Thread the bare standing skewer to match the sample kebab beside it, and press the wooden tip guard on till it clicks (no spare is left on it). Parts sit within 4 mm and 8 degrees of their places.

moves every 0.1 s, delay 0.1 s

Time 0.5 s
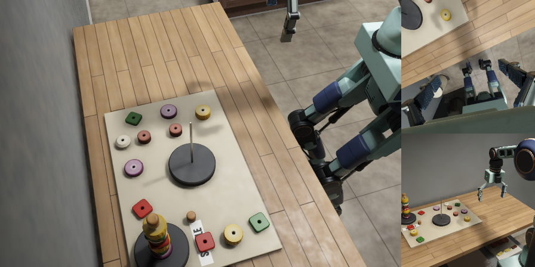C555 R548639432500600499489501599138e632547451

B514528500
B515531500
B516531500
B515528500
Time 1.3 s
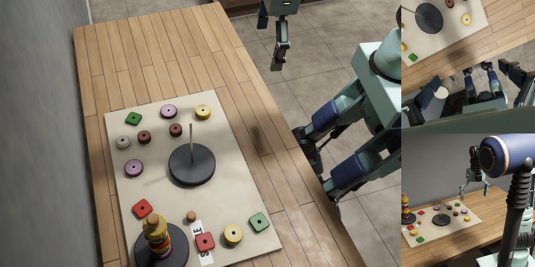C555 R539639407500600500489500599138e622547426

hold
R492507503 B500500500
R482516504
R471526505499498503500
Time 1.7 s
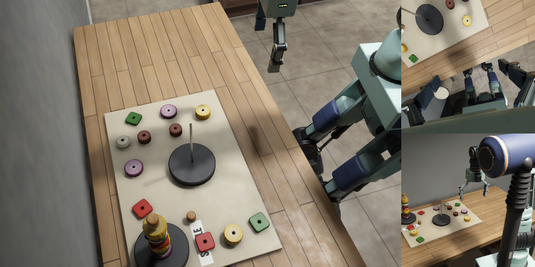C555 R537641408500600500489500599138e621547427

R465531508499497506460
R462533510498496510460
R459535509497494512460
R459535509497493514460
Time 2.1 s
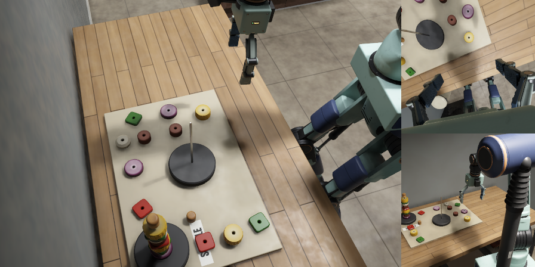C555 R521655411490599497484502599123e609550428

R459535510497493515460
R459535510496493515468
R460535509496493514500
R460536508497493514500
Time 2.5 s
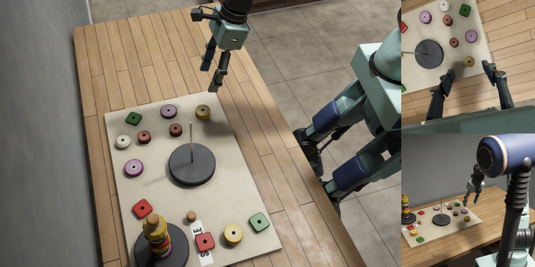C555 R501673416469594489472502596070e594557435

R460536508497494514500
R463536506497495512500
R467535505498496510500
R476528502
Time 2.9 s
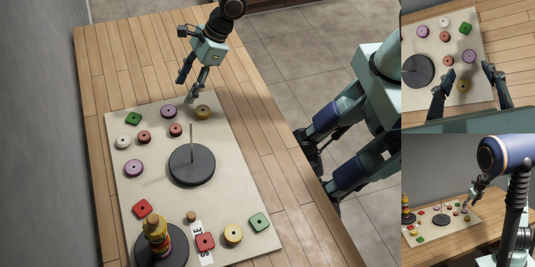C555 R487687419456588483465501594070e584565442

R485519501
R492510500
R498503500500500501500
hold
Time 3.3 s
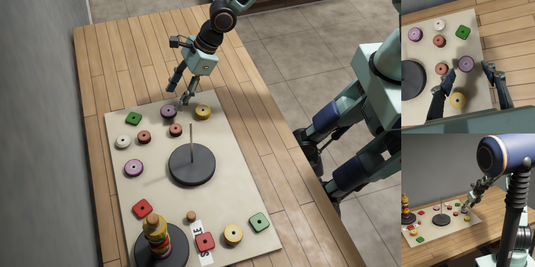C555 R481694419454587482464500593070e576573444

hold
R496504496
R491510492
R489515491
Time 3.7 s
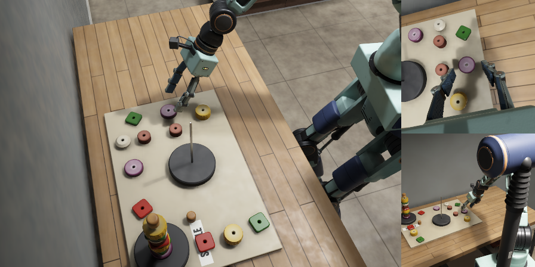C555 R480695418453587482464500593070e575573444

R489517493
R491515495
R495511497
R498505499
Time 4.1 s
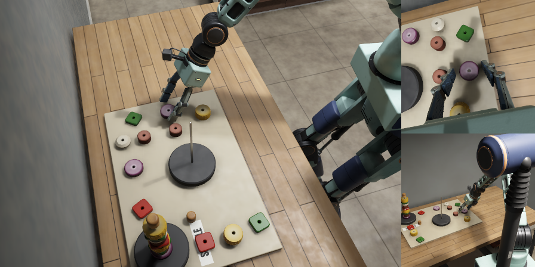C555 R475702415453587482464500593070e569579441

hold
hold
R500500500500499500477
hold
hold
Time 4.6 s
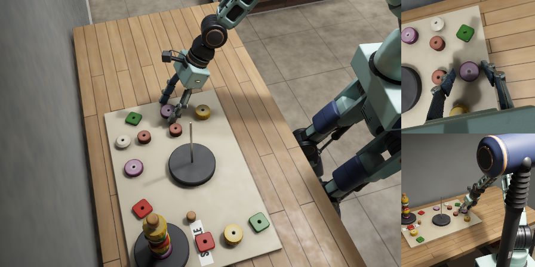C555 R475703415453587482463500593070e568580442

hold
hold
hold
hold
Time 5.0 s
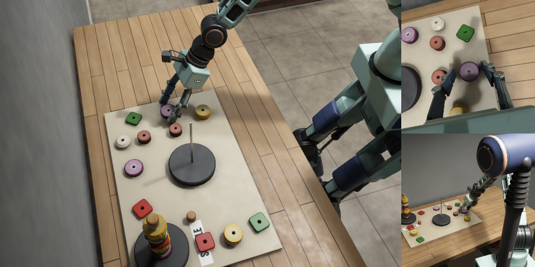C555 R475703415453587482463500593059e568580442

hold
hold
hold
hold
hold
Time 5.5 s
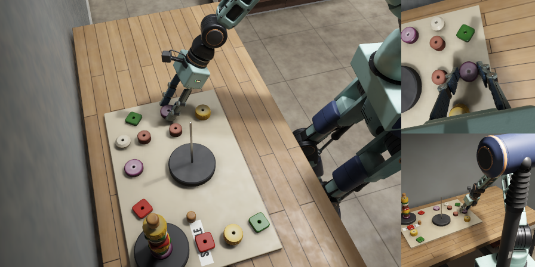C555 R475703415453587482463500593049e568580442

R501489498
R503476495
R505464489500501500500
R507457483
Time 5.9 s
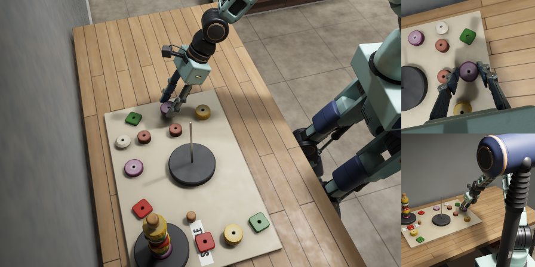C555 R476696413453586482463500593049e571577441

R508454478500502500500
R510454474500502500500
R511456471500502500500
R511458470500502500500
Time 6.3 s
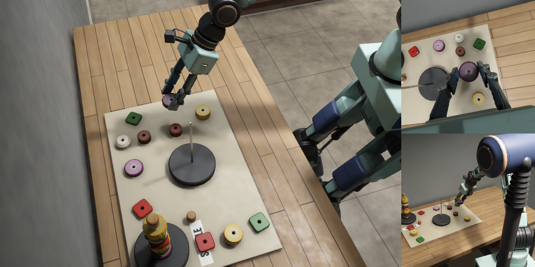C555 R480675403453586483466500594049e582565432

R511459468500502500500
R512460467500502500500
R514462465500502500500
R515464463500502499500
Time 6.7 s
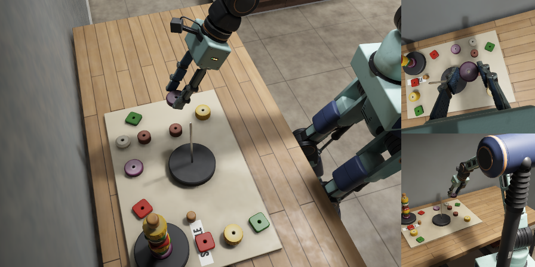C555 R486657389452586484469500595049e593558423

R515470462500502499500
R514476463500502500500
R512485468
R509493478
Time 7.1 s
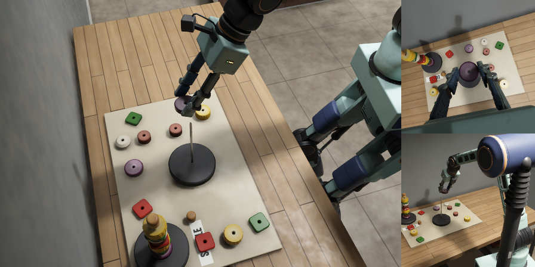C555 R492645372452586486471500596049e601554416

R504498490
hold
R500500500
hold
R500502500
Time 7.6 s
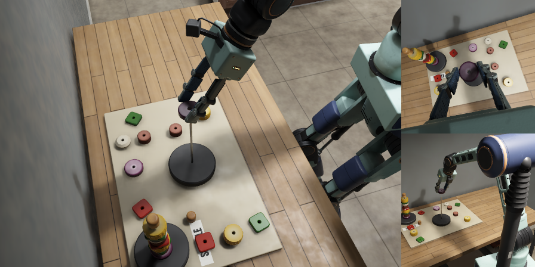C555 R494644368452587486472500596049e602554414

R501510499
R501518499
R501520499
R500517500
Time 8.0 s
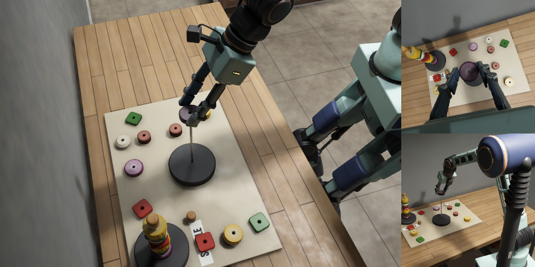C555 R494648368452587485471500596049e601555413

R501515501
R500515500
R500523500
R500532500
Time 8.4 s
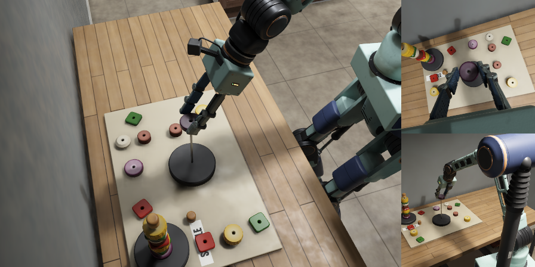C555 R494655368452587485471500596049e599556412

R500539500
R500541500
R500542500
R501543499
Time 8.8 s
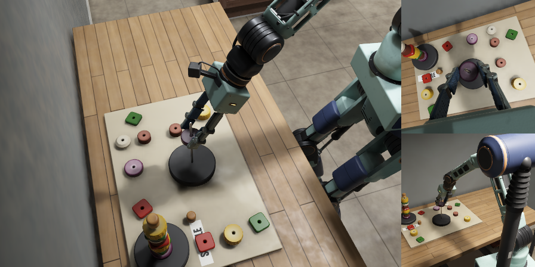C555 R494671368452587486471500596049e592560408

R500541500
R500540500
R500532500
R501523500
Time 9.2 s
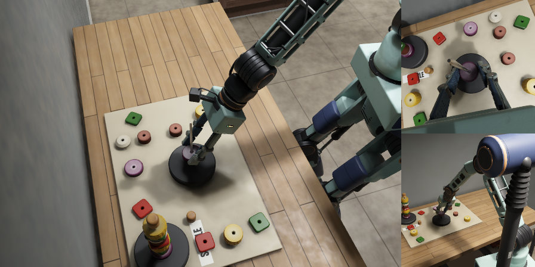C555 R494690368452587486471500596049e585567402

R501513500
R500506500500500500518
R500502500
hold
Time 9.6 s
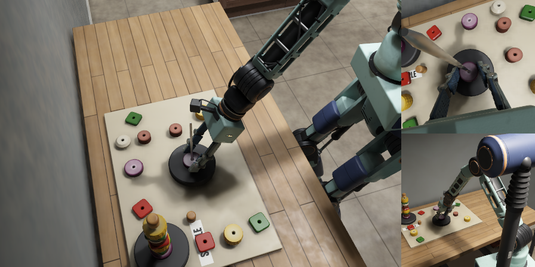C555 R494697368452586485472500596051e582571399

hold
hold
hold
R506494503
R512488508
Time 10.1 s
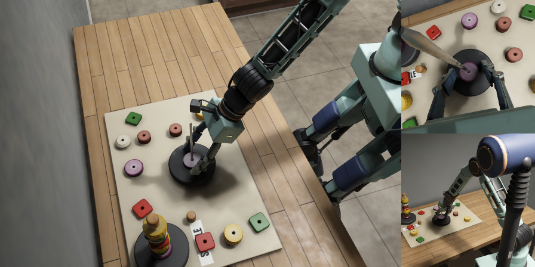C555 R494697368452587486472500596067e582571399

R517480516
R517477523500500500489
R508478532
R497483538
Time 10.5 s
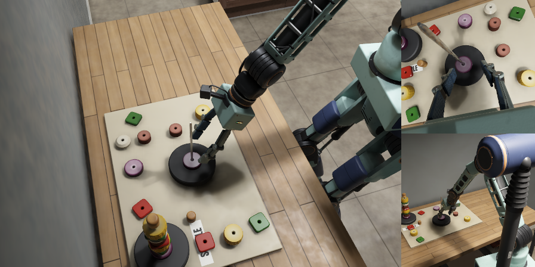C555 R501689374452586486472500596067e589563405

R484491540
R476500537
R473510531
R475516524
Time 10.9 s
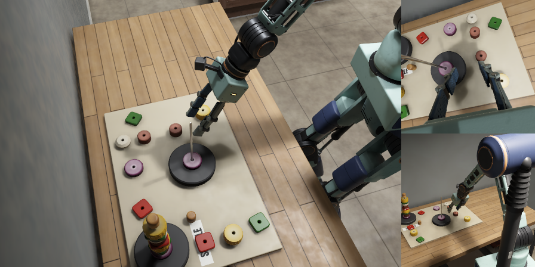C555 R494686393452586486472500596056e584563423

R481516515
R487513507
R494507502
hold
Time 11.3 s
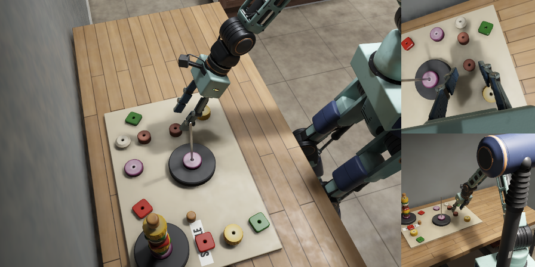C555 R486692398452587485471500596056e578568426

hold
hold
hold
R497507499
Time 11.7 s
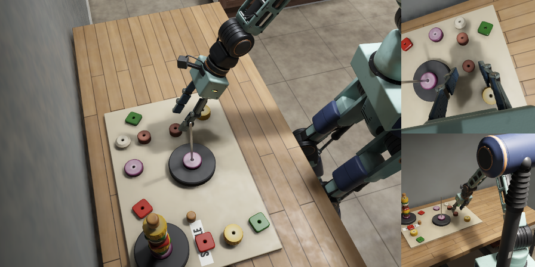C555 R486692398452586486472500596056e578568426

R494514498
R491520497
R490520496
R493517498
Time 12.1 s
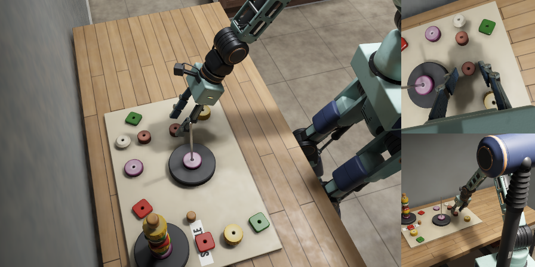C555 R483698397452587486471500596056e574572425

R495511499
R498505499
hold
hold
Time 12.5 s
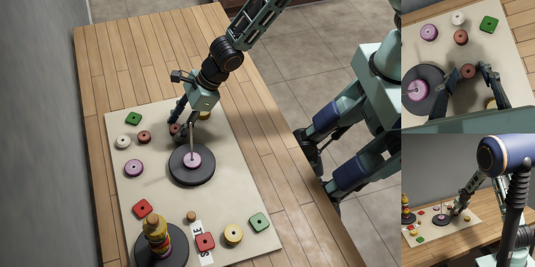C555 R481703397452586486472500596056e570576423

R500500500500500500478
hold
hold
hold
hold
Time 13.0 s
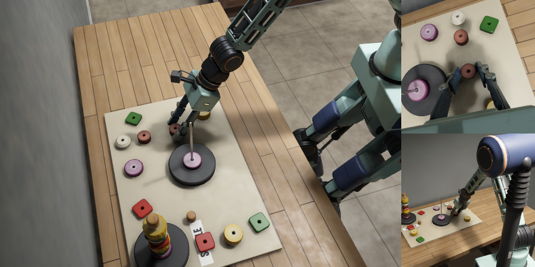C555 R481703397452586486472500596038e570576423

hold
hold
hold
R500488499
R501475498
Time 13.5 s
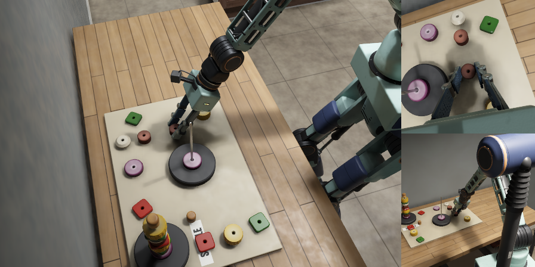C555 R481703397452586486472500596035e570576423

R502462495
R503453492
R504448490e526477506
R505447487e526479504
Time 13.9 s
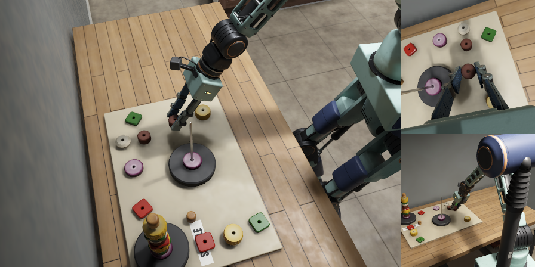C555 R482687394452586486472500596035e578568424

R506448483e526481499
R508449479e525483496
R510452476e523485494
R512456472e521488492
